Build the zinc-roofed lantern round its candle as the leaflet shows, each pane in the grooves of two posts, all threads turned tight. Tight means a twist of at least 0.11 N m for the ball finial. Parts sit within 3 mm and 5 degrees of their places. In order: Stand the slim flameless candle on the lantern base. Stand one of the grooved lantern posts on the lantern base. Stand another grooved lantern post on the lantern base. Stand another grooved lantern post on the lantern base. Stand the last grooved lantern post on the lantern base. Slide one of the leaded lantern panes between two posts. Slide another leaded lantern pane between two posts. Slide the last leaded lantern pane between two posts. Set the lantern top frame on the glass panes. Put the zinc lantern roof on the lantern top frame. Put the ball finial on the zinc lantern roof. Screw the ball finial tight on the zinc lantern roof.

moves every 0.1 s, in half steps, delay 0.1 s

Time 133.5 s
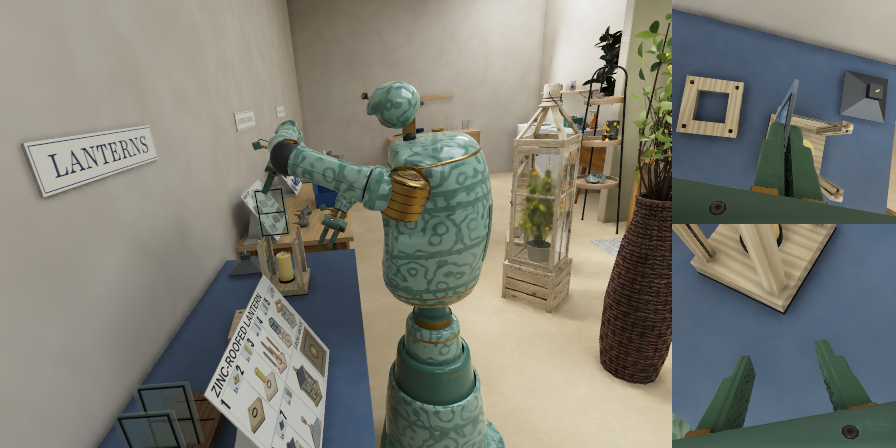C520 R472653608451576458435500576052e563583648 L429576557448586499500501600003e465537486

L500498498
hold
L500502500
L498514498502500500500
L495526495
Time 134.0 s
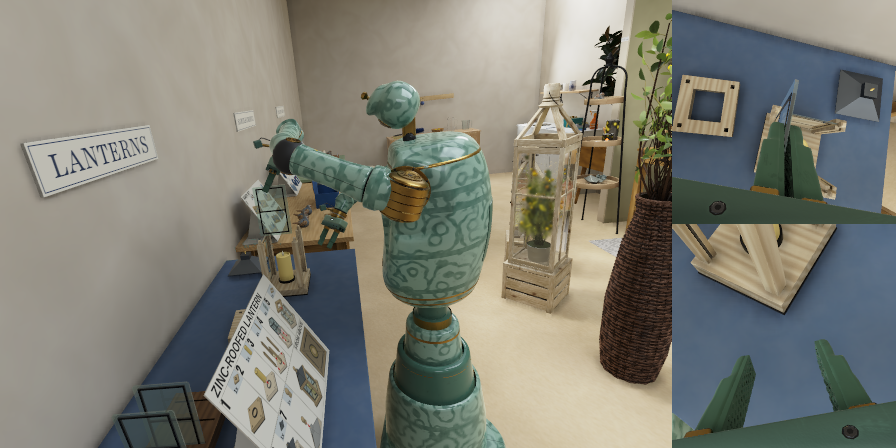C520 R472653608451576458435500576052e563583648 L429576559448585500500500600003e466537487

L497530494e492512491
L500528498500502500500e495508495
L502516500e498502498
hold
hold
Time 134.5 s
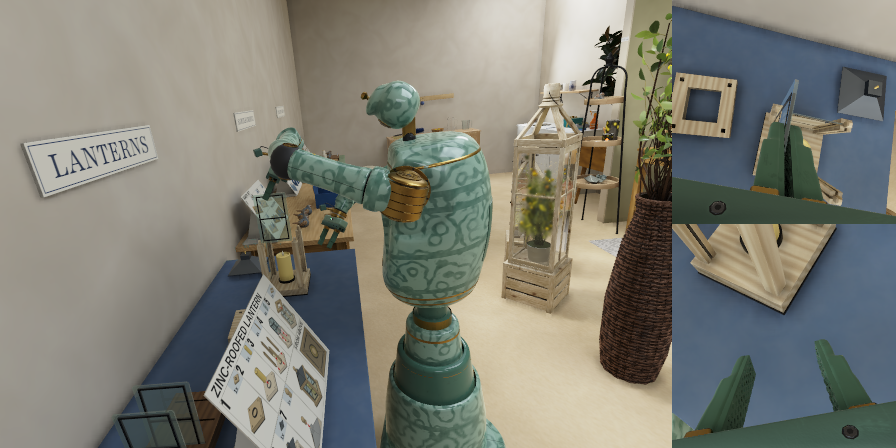C520 R472653608451576458435500576052e563583648 L428583558448585501501499600003e464540486

hold
hold
hold
hold
L502496498
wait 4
L502500500
L502502500
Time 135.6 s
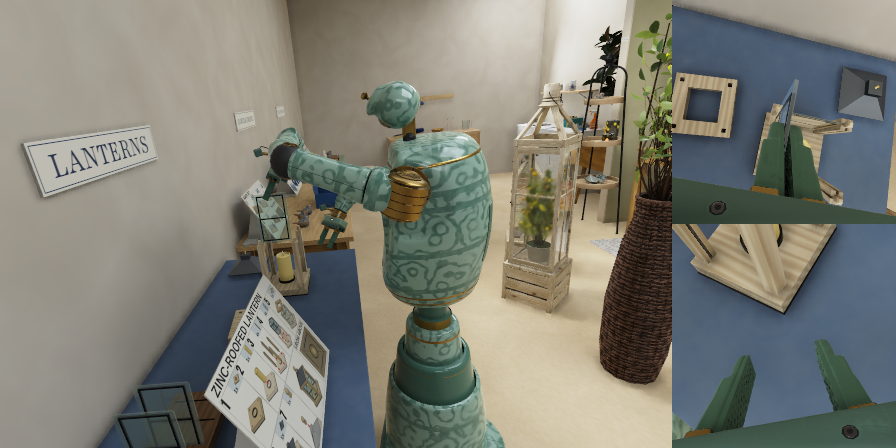C520 R472653608451576458435500576052e563583648 L428583558448585501501499600003e464539485

L502506500
L502508500
L502510500
hold
hold
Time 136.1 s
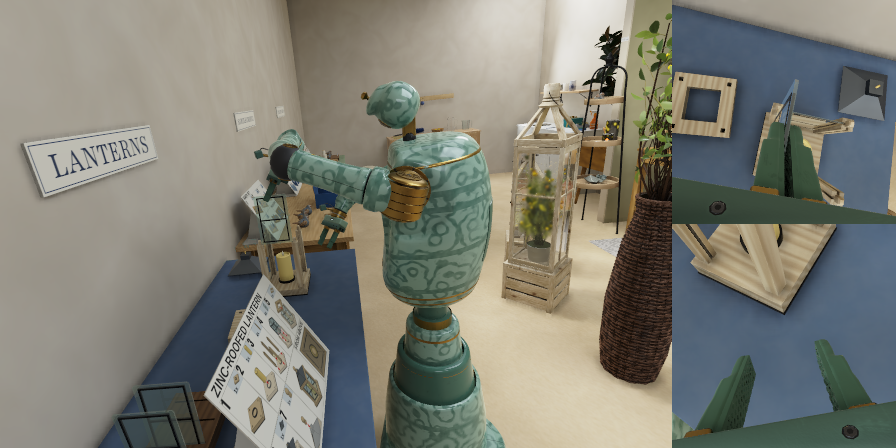C520 R472653608451576458435500576052e563583648 L428584558448585501501499600003e464540486

hold
L500496500
L502488500
L500486498
L502492498
hold
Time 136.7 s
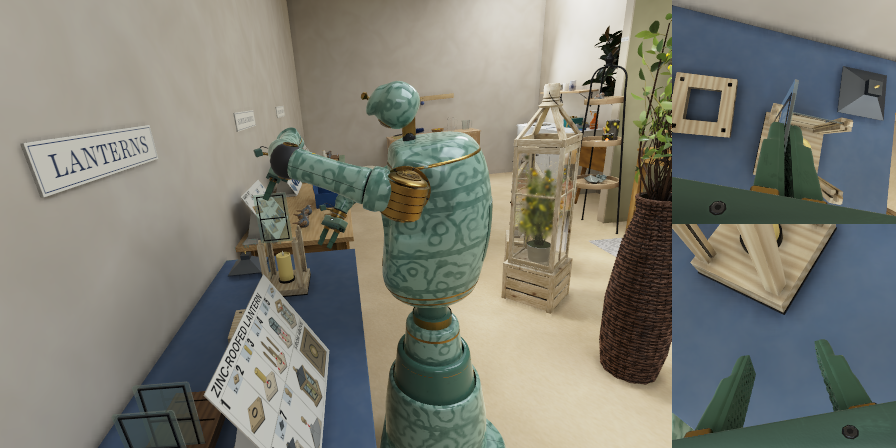C520 R472653608451576458435500576052e563583648 L428583558448586501501499600003e464539486

hold
L500498502
L501500504
L500504502
L502506500
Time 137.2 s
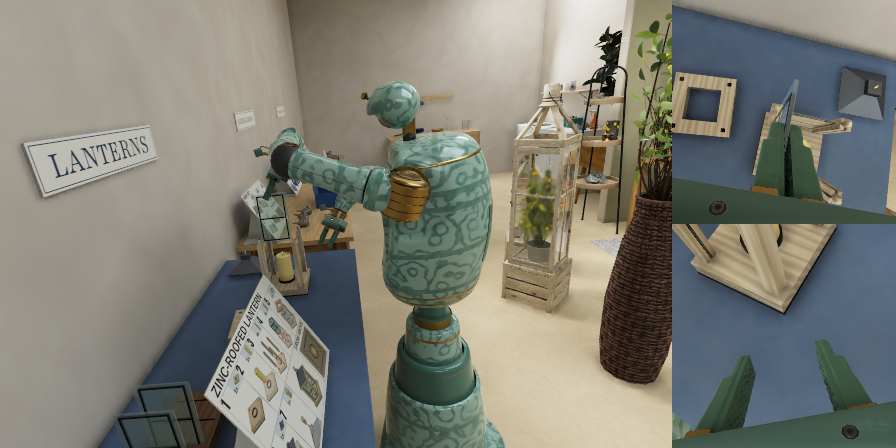C520 R472653608451576458435500576052e563583648 L428583558448586501501499600003e464539486

L502508500
L502508500
L502506500
hold
hold
L500496498
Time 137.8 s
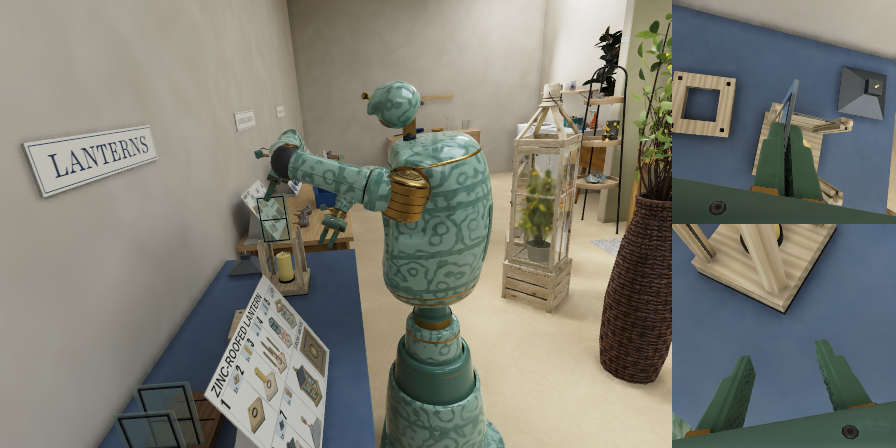C520 R472653608451576458435500576052e563583648 L428584558448585501501499600003e464540486

L500488498
L500486500
hold
hold
hold
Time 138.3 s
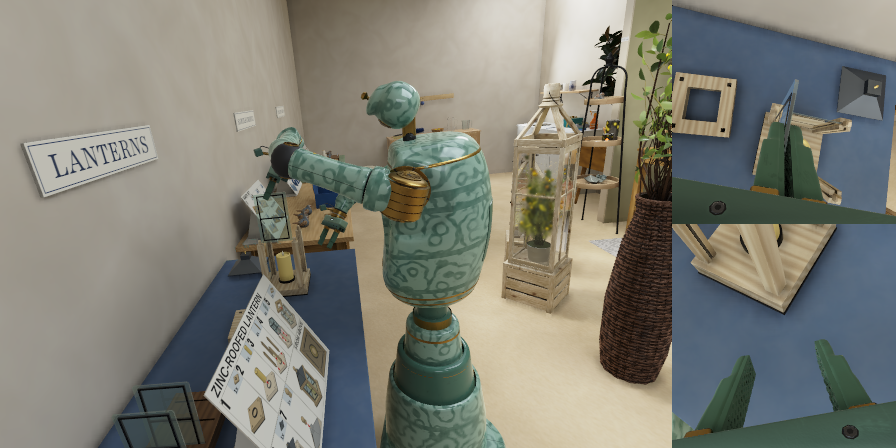C520 R472653608451576458435500576052e563583648 L428582558448585501501499600003e464539486

L501500496
L501502494
L501504496
L502506498
L502508500
L500508500
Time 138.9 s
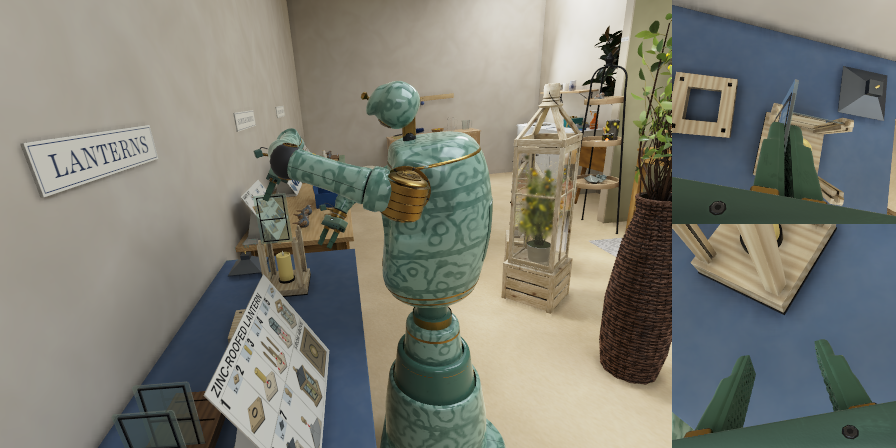C520 R472653608451576458435500576052e563583648 L428584558448585501501499600003e464540485

L502506498
hold
hold
hold
L500496500
L500488500
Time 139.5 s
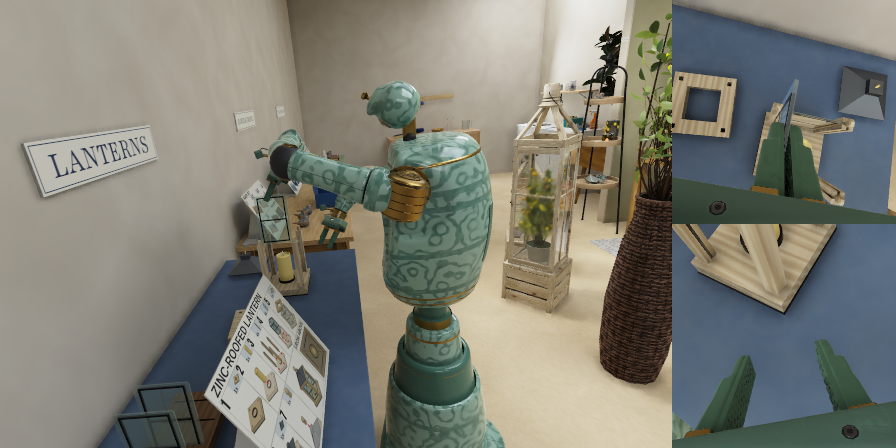C520 R472653608451576458435500576052e563583648 L428584558448585501501499600003e464540485

hold
L502492500
hold
hold
L504498499
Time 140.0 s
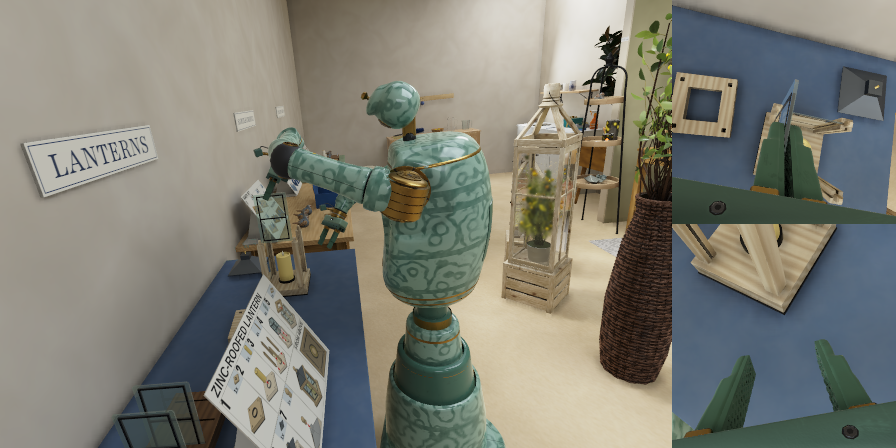C520 R472653608451576458435500576052e563583648 L428583558448585501501499600003e464539486

L506500499
L506502499
L504506499
L502510500
L500510500
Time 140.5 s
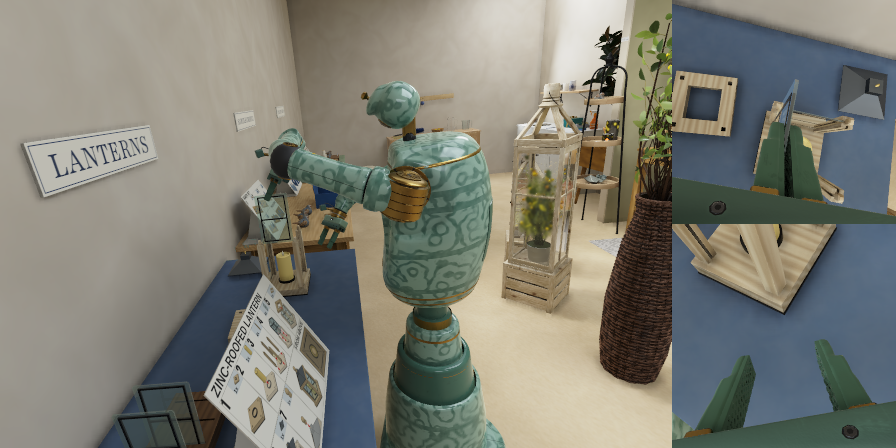C520 R472653608451576458435500576052e563583648 L429584558448585501501499600003e464539485

hold
hold
L500496500
L502488500
L502486500
hold
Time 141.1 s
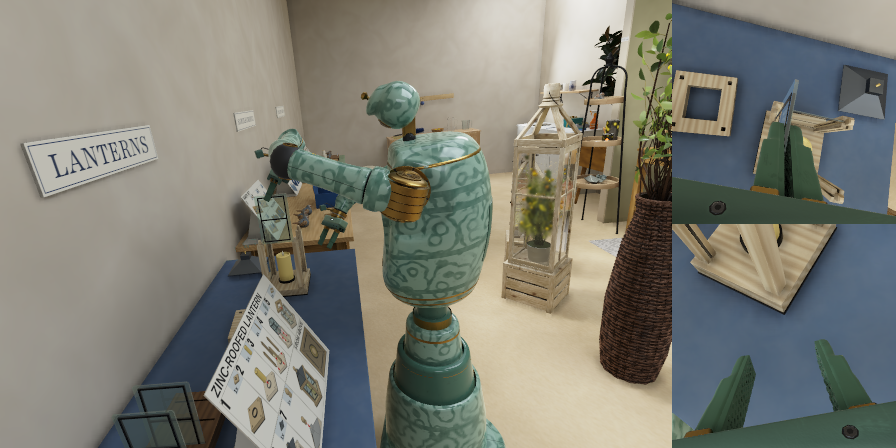C520 R472653608451576458435500576052e563583648 L429583558448586501501499600003e464539486

hold
L500498498
hold
L494500499
L490502500
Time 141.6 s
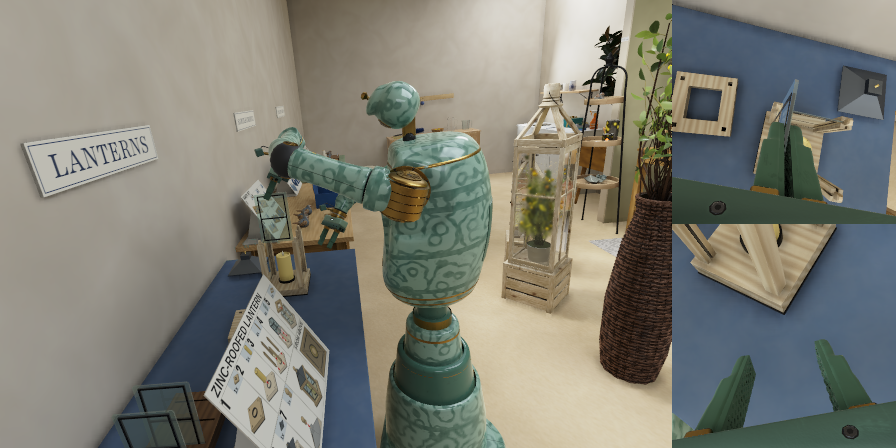C520 R472653608451576458435500576052e563583648 L429582558448585501501499600003e464539485

L492504499
L498506500
L502508500
L502508500
hold
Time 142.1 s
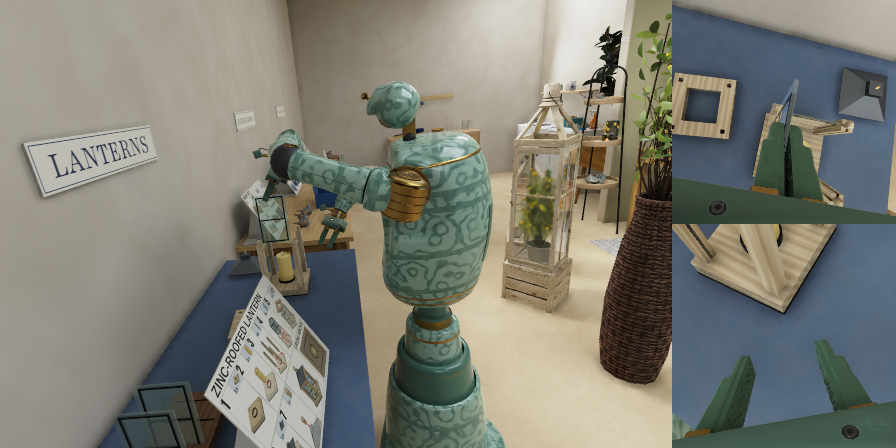C520 R472653608451576458435500576052e563583648 L427584558448585501501499600003e464540486

L500502498
L502500498
hold
L502500500
L502518500
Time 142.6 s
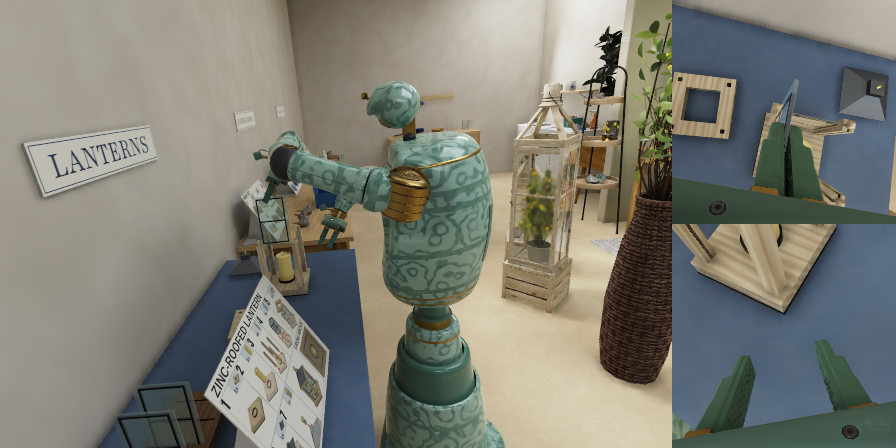C520 R472653608451576458435500576052e563583648 L427585558448585501501499600003e464541486

L500540500
L500558500
L500568500
L502572500e494530499
L500574500
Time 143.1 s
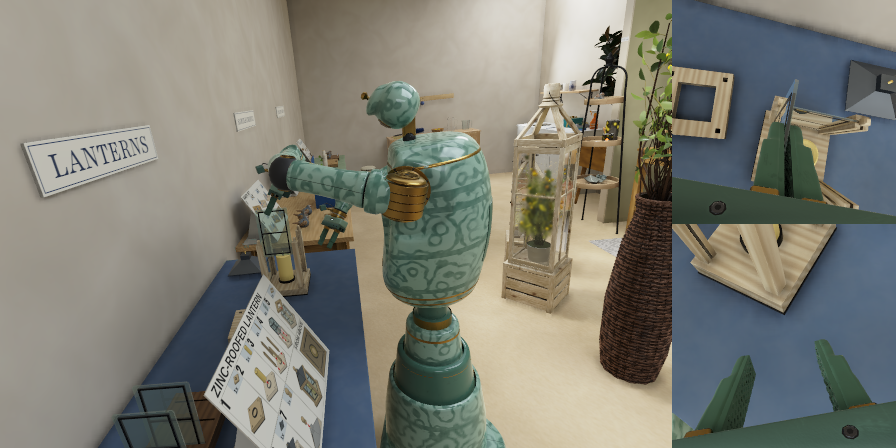C520 R472653608451576458435500576052e563583648 L427599558448585501501499600003e462547486

L502574500
L502574502e497538505
L500572502e500532510
L500570500e501530506
L502562500e501534506
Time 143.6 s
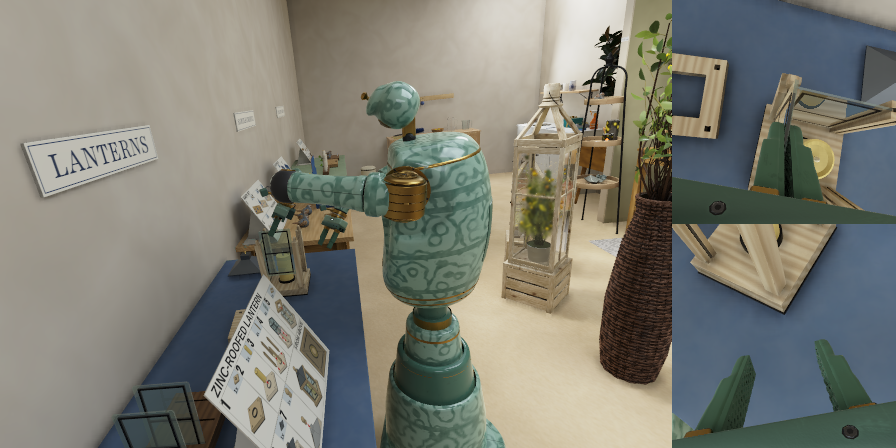C520 R472653608451576458435500576052e563583648 L428619559449586501501499600003e461556487

L500552500
L500538500
L498524500
L498510500
hold
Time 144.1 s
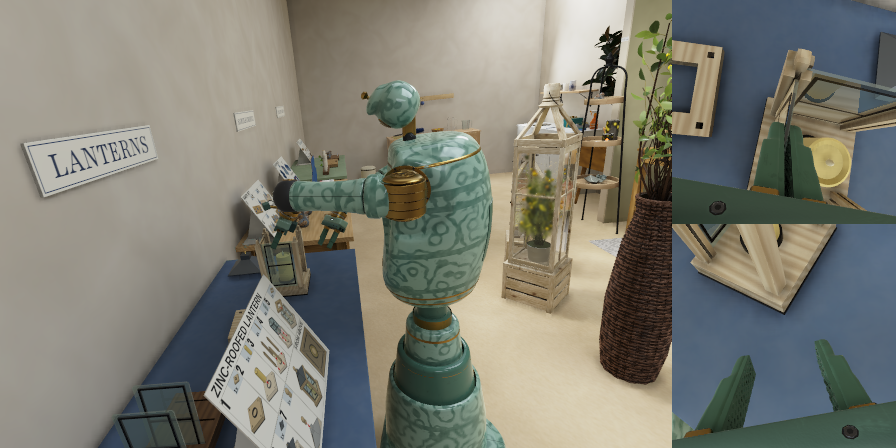C520 R472653608451576458435500576052e563583648 L428630559449586501501500600003e461563488

hold
hold
hold
L500498500501500504537
hold
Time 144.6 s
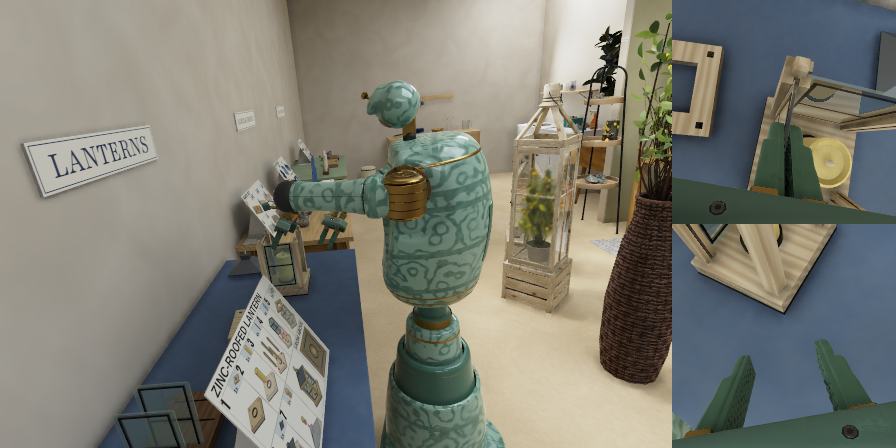C520 R472653608451576458435500576052e563583648 L428630559449586501501500600003e461564488

hold
hold
hold
hold
L500478498
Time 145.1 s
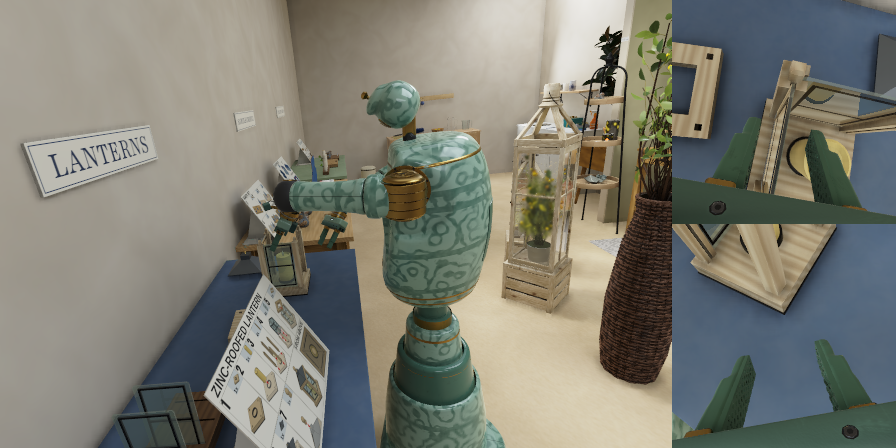C520 R472653608451576458435500576052e563583648 L428630559448585501501499600040e461564488

L499454496
L500428488
L497420472
L489442439
L480476408
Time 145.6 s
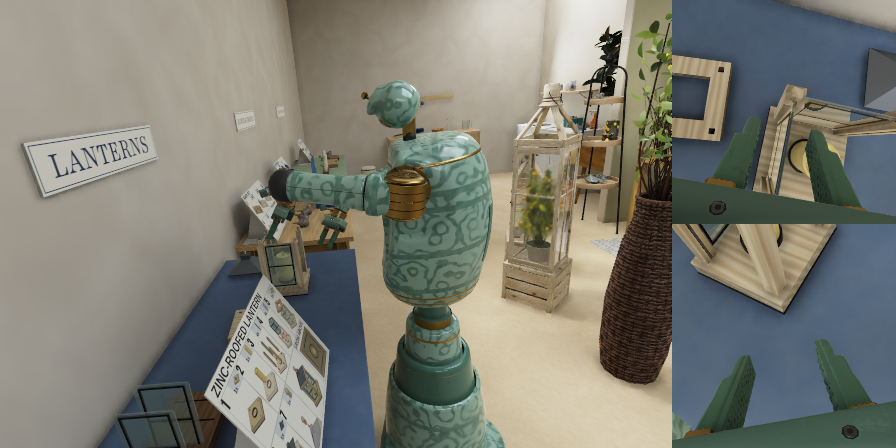C520 R472653608451576458435500576052e563583648 L427615555448585501501499600040e460555485

L477498392
L476504388
L477504390
L477504390
L476506388
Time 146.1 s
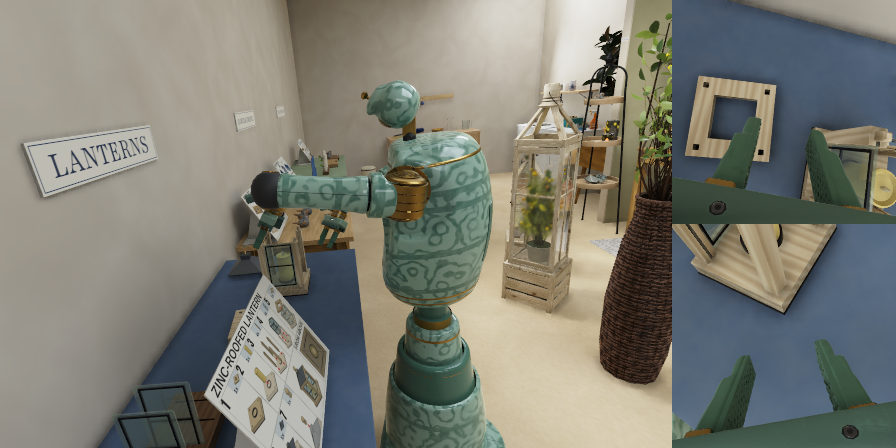C520 R472653608451576458435500576052e563583648 L421614527448585501501499600040e455551459

L476506388
L477504390
L479504392
L479504392
L479504392
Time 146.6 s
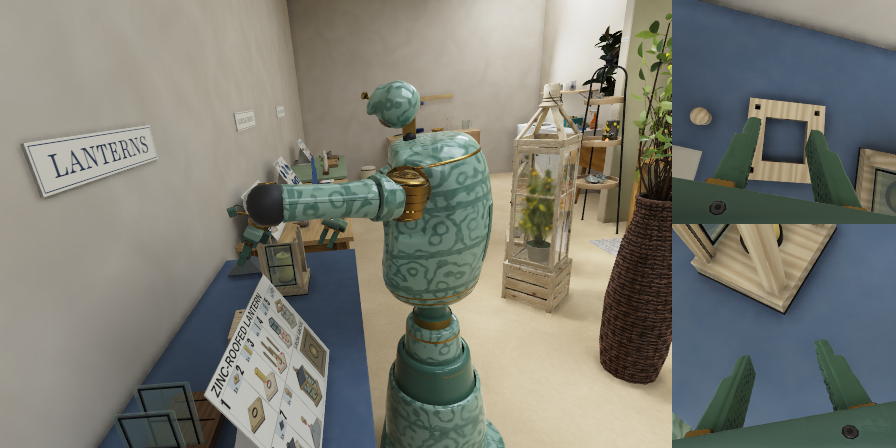C520 R472653608451576458435500576052e563583648 L415616499448585501501499600040e459553432

L477504392
L477502392
L477502392
L479504392e551508432
L479504392e552506438
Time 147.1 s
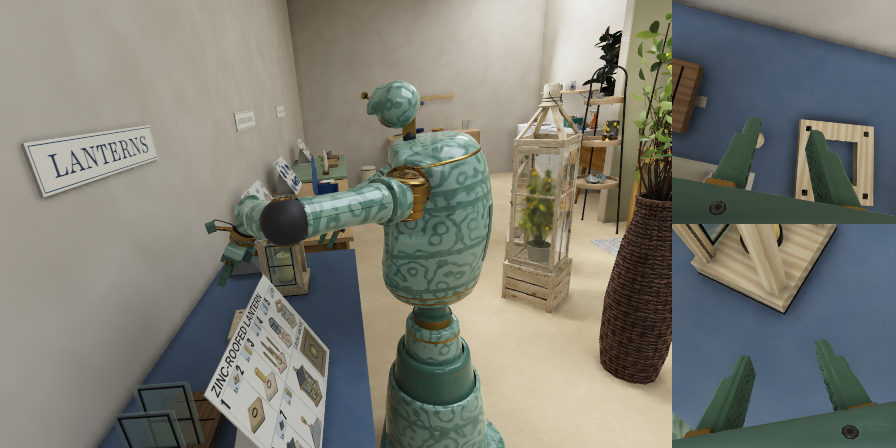C520 R472653608451576458435500576052e563583648 L409617470448585501501499600040e470556409

L477502392
L477504392
L477502392
L479504392
L479504392
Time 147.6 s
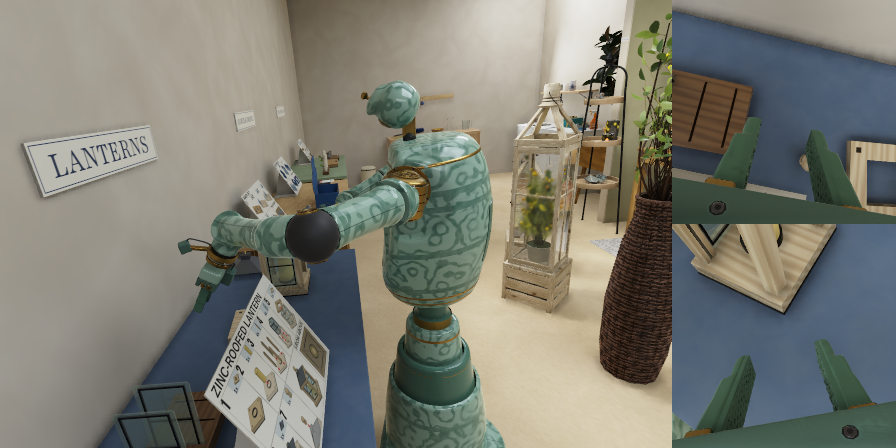C520 R472653608451576458435500576052e563583648 L403618442448585501501499600040e483559395

L479504392
L477504392
L477504392
L480502396
L482502406500500502500
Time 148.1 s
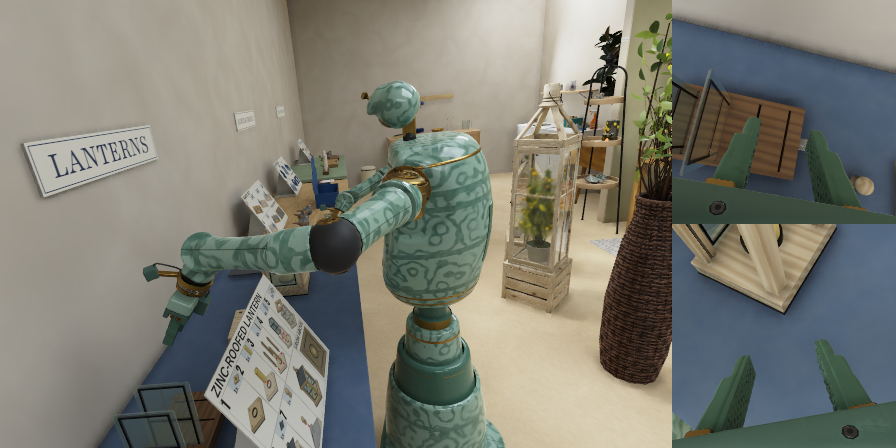C520 R472653608451576458435500576052e563583648 L397619414448585501500499600040e492561388

L484502420
L486502429
L488500441500500500500
L492500465
hold
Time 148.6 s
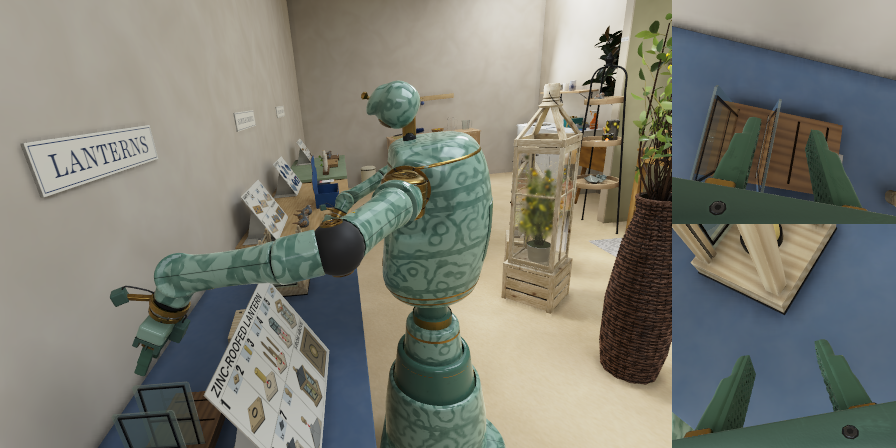C520 R472653608451576458435500576052e563583648 L393620394447585501501499600040e493562388

hold
hold
hold
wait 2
L502500502
hold
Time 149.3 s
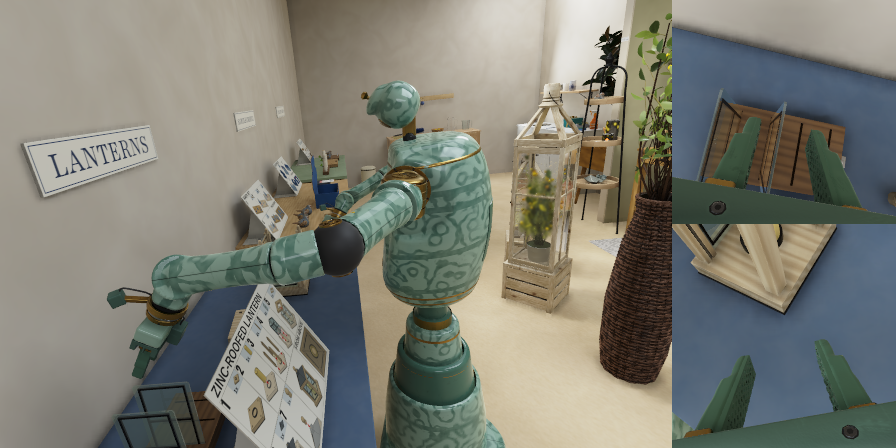C520 R472653608451576458435500576052e563583648 L393620394447585501500499600040e493562388

hold
hold
L503514495
L507530493500498500500
L507540493
L504542497e496498501
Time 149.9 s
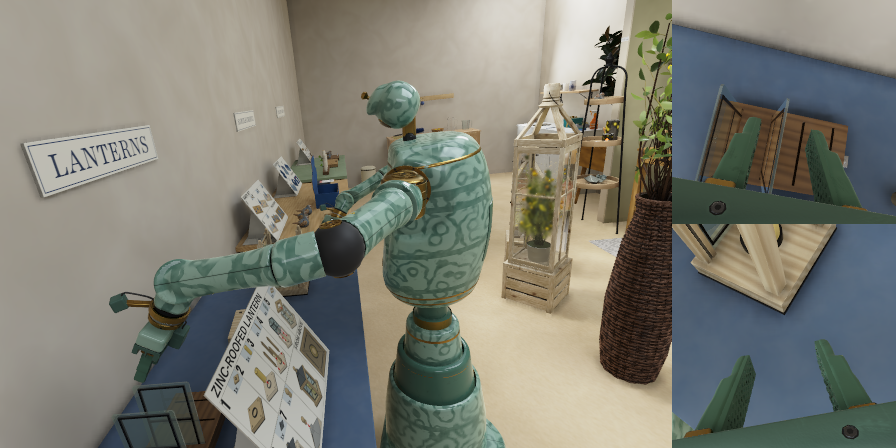C520 R472653608451576458435500576052e563583648 L393623393447585500500499600040e493563388

L502542500e493500505
L500536500
L502534500
L502526500
L500514500
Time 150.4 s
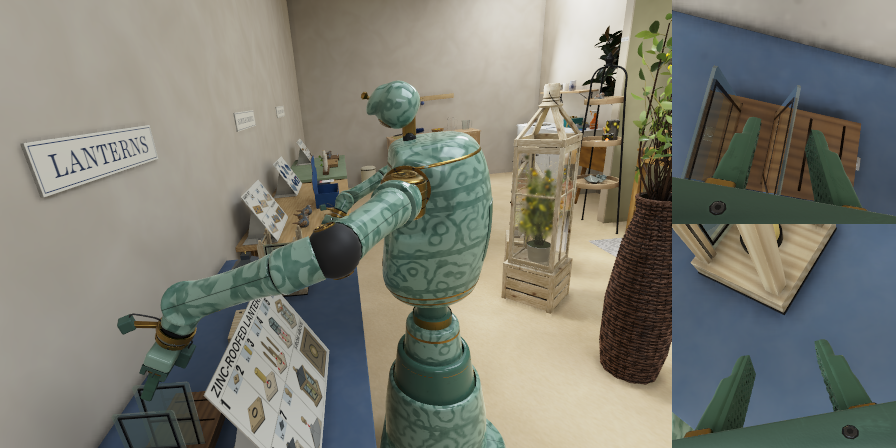C520 R472653608451576458435500576052e563583648 L394633393447585500500499600040e492564389

hold
hold
L502500500500500500460
hold
hold
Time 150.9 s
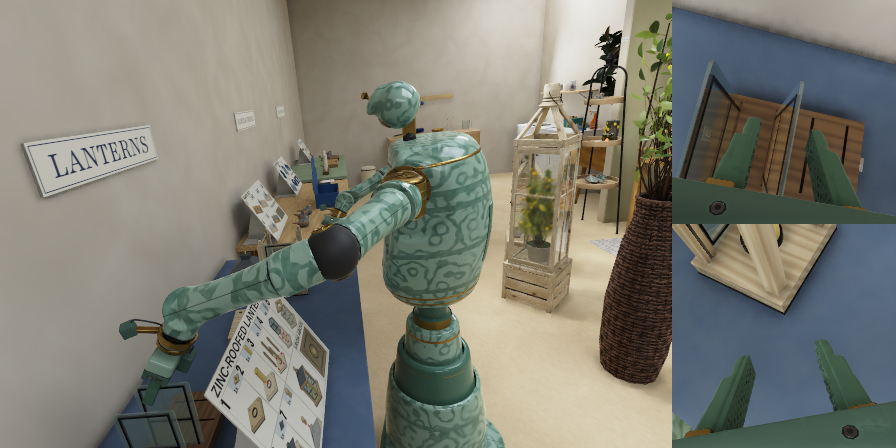C520 R472653608451576458435500576052e563583648 L394635393447585500500499600016e491565389

L500498500
hold
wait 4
L500496502
hold
hold
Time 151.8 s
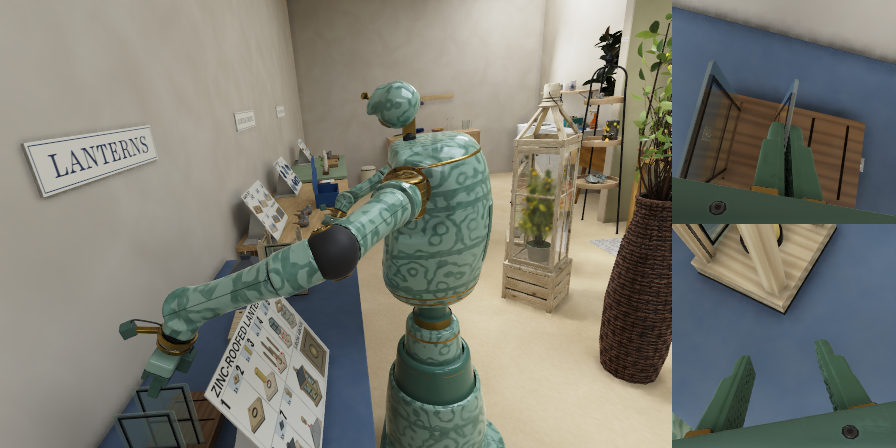C520 R472653608451576458435500576052e563583648 L394635393447585500500500600003e491565389

hold
L502476500
L502452502
L503428506
L505418515500502502500
L511420541500508502500
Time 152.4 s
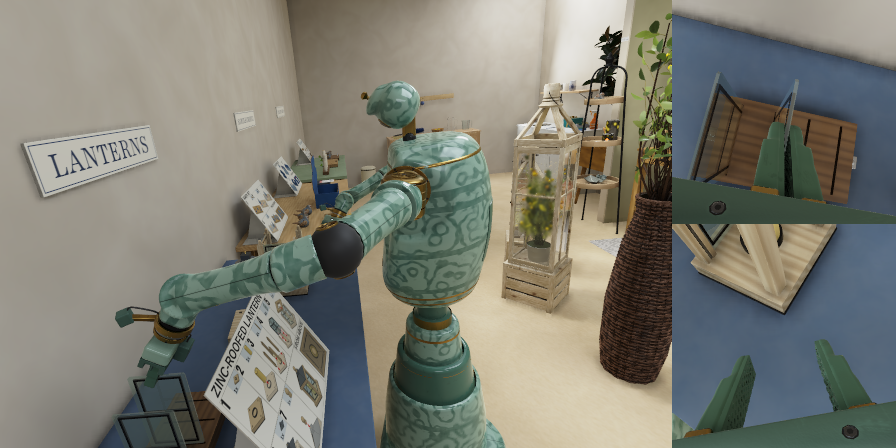C520 R472653608451576458435500576052e563583648 L394627393447585500500500600003e493563388

L516434568500514500500
L520446590500518500500
L522456602500520500500
L524462603500522500500
L524464603500522500500
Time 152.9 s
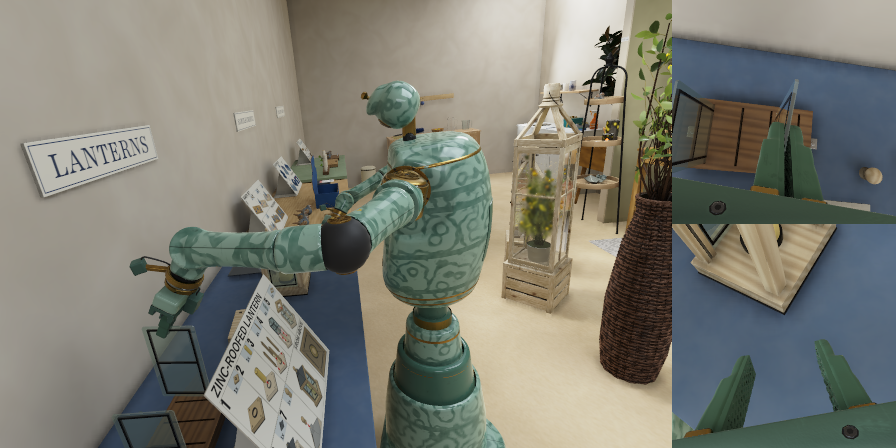C520 R472653608451576458435500576052e563583648 L398611412447585506512500599003e496561386

L524462603500520500500
L524462605500520500500e476482512
L522462606500522500500e472480515
L524462605500522500500e470480524
L524464603500520500500e468478526
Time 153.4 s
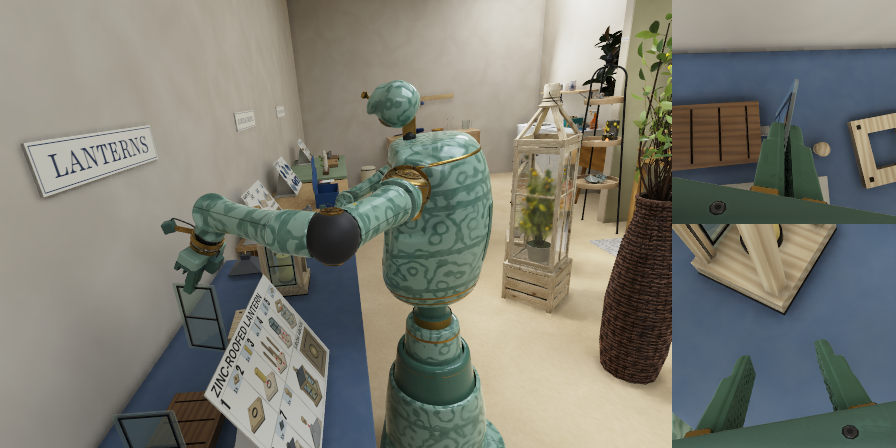C520 R472652608451576458435500576052e563582648 L404601439449585516530500595003e491557389

L524462603500520500500
L524462603500522500500
L524460601500522500500
L524462601500520500500
L524462601500520500500
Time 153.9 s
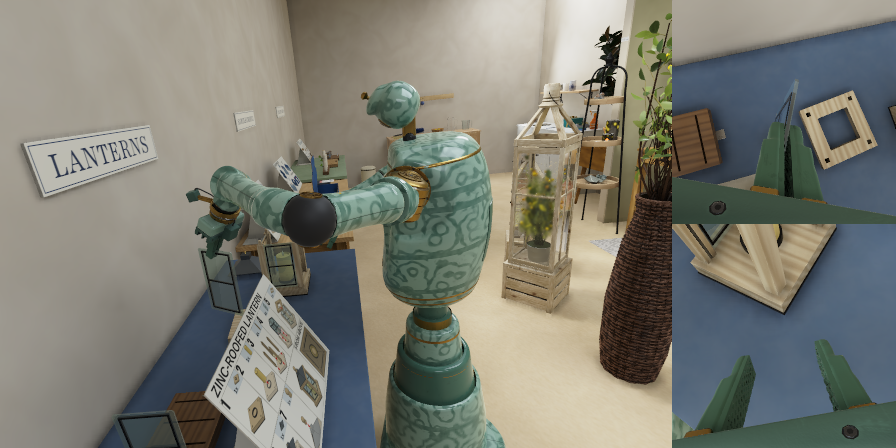C520 R472653608451576458435500576052e563583648 L410592466453585525548500588003e482551397

L524462603500522500500e462464549
L526460603500522500500
L526460601500520502500
L526462601500520502500
L526464601500522500500
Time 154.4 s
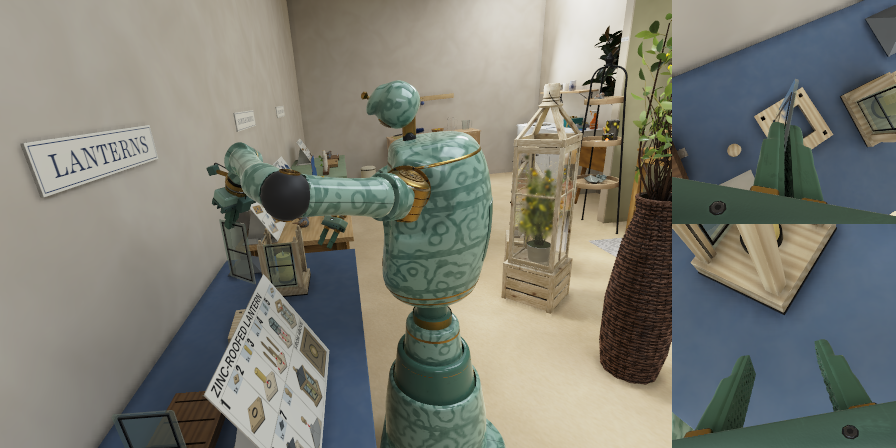C520 R472653608451576458435500576052e563583648 L416582493459585533563500578003e471543411

L528466603500522500500
L530470602500524500500
L532474604500526500500
L534480604502528500500
L536484603502528502500
